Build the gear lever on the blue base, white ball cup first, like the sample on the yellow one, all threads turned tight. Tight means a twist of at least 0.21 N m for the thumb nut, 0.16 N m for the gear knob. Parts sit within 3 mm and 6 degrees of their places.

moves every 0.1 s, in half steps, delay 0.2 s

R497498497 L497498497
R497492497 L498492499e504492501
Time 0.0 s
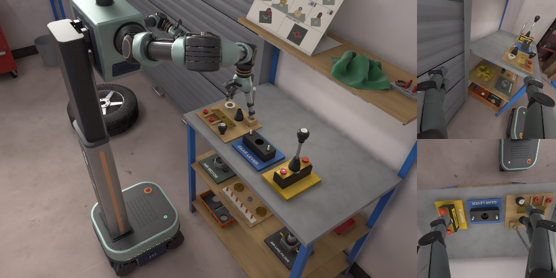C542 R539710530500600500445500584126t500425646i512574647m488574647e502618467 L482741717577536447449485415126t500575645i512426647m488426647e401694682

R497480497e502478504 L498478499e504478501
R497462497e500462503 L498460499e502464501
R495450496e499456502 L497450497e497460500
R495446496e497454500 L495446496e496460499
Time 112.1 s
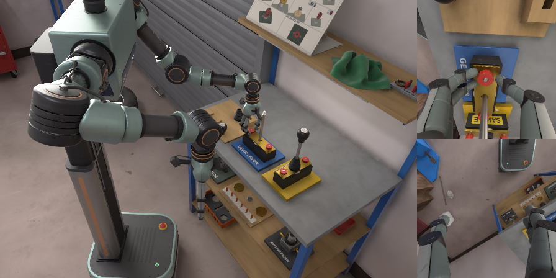C542 R503692407500600500503500600126t500425646i512574647m488574647e436600377 L558762556507599489584500555031t500524645i512477646m488476647e475691567

hold
hold
hold
L521498487
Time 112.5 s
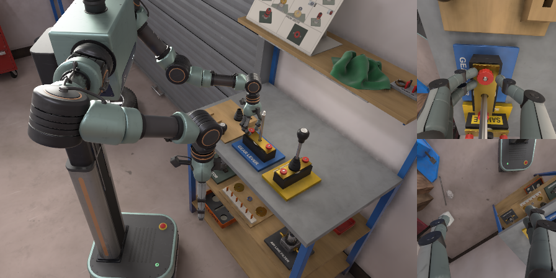C542 R503692407500600500503500600126t500425646i512574647m488574647e436600377 L558762556507599489584500555031t500524645i512477646m488476647e475691567

L536498481
L509496520i500501500
L466498563
L442500548i500508499
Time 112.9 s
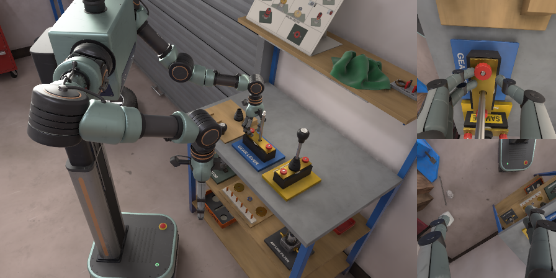C542 R502692407500600500503500600126t500425646i512574647m488574647e436600377 L562762553507599488584500554033t500524645i512472647m488476647e480687565

L446498502i500508499
L484498453i500502500
L526498433
L532498464i500499500
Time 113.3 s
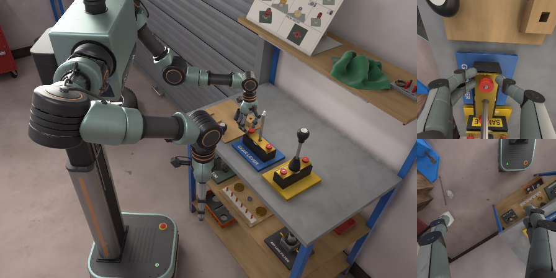C542 R503692407500600500503500600126t500425646i512574647m488574647e436600377 L554762558508599488584500555031t500524645i512477647m488475647e470695569

L514500514499498502500t500494499
L502500533503480503500
L496498520503460505500t500499500
L494498508504442508500
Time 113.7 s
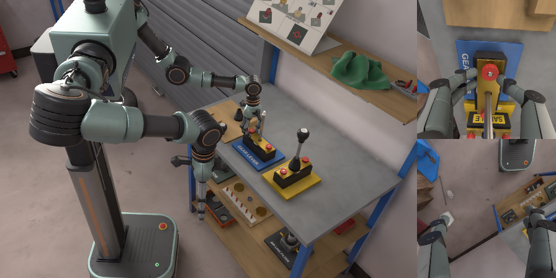C542 R503692407500600500503500600126t500425646i512574647m488574647e437600377 L558763552507599489584500555032t500526646i512477647m488476647e475691566

L496500505505430509500
L500502500507426511500
L501502498508428509500
L498500499505442507500
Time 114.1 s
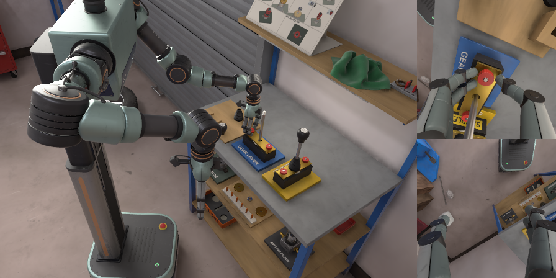C542 R502692407500600500503500600126t500425646i512574647m488574647e436600377 L558763556505600494556502583031t500524645i512477647m488476647e477690565

L496500502503456505500t500501500
L496500505502476504500
Li500499500
hold
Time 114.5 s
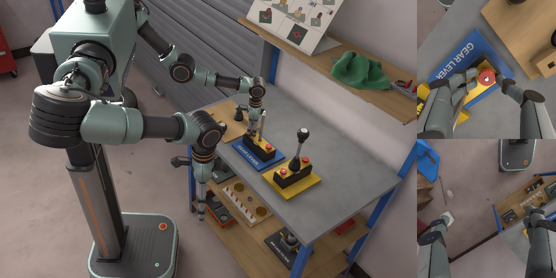C542 R503692406500600500503500600126t500425646i512574647m488574647e436600377 L559763555501600500516500599030t500524645i512477646m488476647e480687563

hold
Lt500496500i500504500m500504500
Lt500495500m500505500
hold
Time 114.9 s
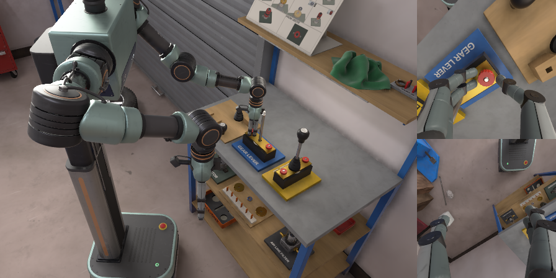C542 R503692407500600500503500600126t500425646i512574647m488574647e436600377 L558763556500600500512500599031t500525645i512477646m488476646e481686563

Lt500495500i500504500m500505500
Lt500499500i500499500m500505500
Lt500501500
Lt500501500m500505500
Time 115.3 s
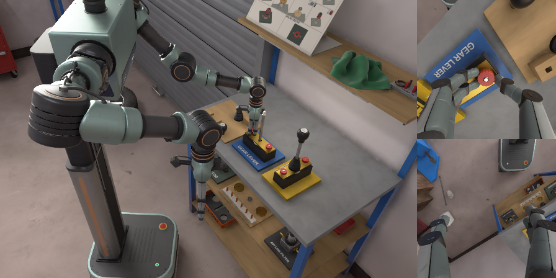C542 R503692407500600500503500600126t500425646i512574647m488574647e436600377 L558763556500600500512500599024t500521646i512479647m488481646e481686563

Lt500494498i500505499m500503499
Lt500482493i500513496m500510496
Lt500473488i500520493m500517493
L496500502500504500500t500472487i500520492m500519492
L496498502500528500500t500474487i500521492
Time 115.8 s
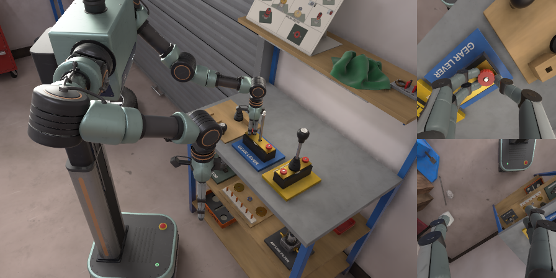C542 R503692407500600500503500600126t500425646i512574647m488574647e436600377 L559763556500600500513500599019t500519645i512481646m488485646e481686563

L497498500500556500500m500518492
L497498500500570500500
L496498502500570500500
L497498503500570500500
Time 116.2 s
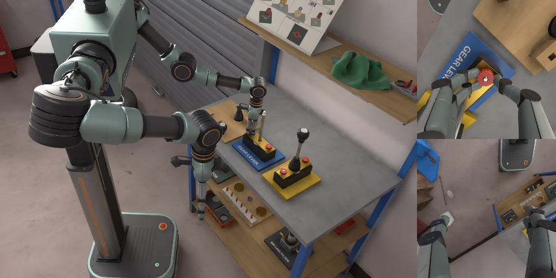C542 R503692407500600500503500600126t500425646i512574647m488574647e436600377 L559763556500600500538500592018t500518645i512480646m488486646e481686563

L497498503500568500500
L499498504501542498500
L498498506500516497500
hold
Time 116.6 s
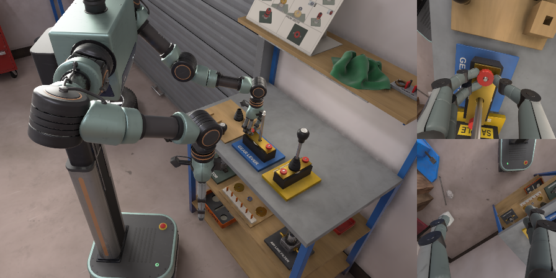C542 R503692407500600500503500600126t500425646i512574647m488574647e436600377 L559763555499600500577500564017t500518645i512480646m488486646e482686563

L498498506500500500500
hold
hold
L499498504501512498500
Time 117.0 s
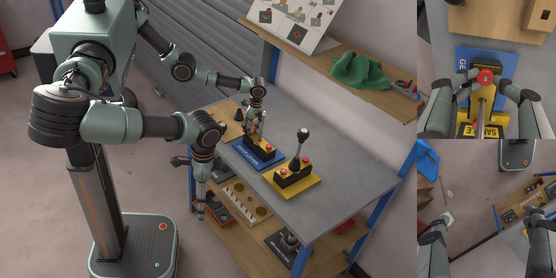C542 R503692407500600500503500600126t500425646i512574647m488574647e436600377 L559763555500600500579500561017t500518645i512480646m488486646e481686563

L499498504501526498500
L499498504500532500500
L499498507500530500500
L499498507501520498500
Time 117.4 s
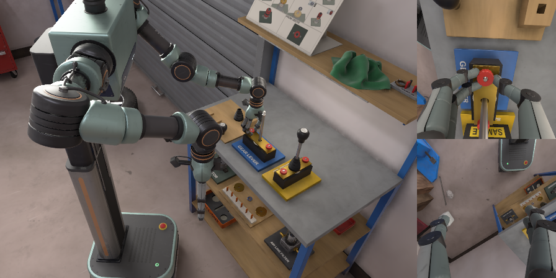C542 R503692407500600500503500600126t500425646i512574647m488574647e436600377 L559763555500600500584500554017t500518645i512480646m488486646e481686563

hold
hold
L499498507498510499500t500475488i500522491
L499498507498520499500
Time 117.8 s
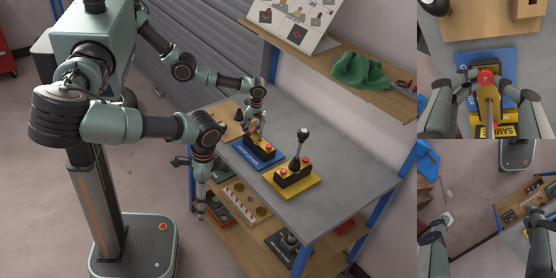C542 R503692407500600500503500600126t500425646i512574647m488574647e436600377 L559763555499600500591500541017t500517644i512480646m488486646e482686563

L499498507501524498500
L501498506501522498500
L501498506501514498500
hold
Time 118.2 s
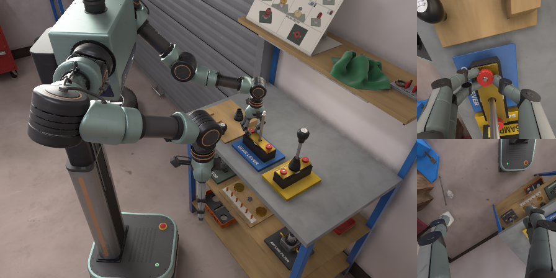C542 R503692407500600500503500600126t500425646i512574647m488574647e436600377 L558763555499600500596501528017t500517645i512480646m488486646e482686563

hold
L501498508498516499500
L502498507498528499500
L502498507501522498500
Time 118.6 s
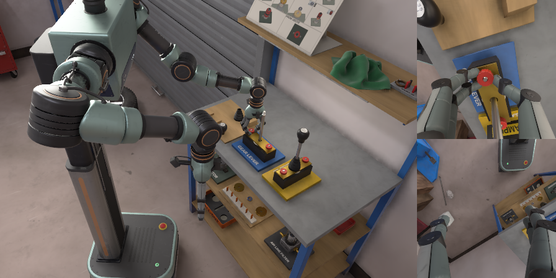C542 R503692407500600500503500600126t500425646i512574647m488574647e436600377 L558763555499600500597501525017t500517645i512480646m488486646e482685563

hold
hold
Lt500482492i500518494m500514494
L501496508t500494498i500506498m500505498
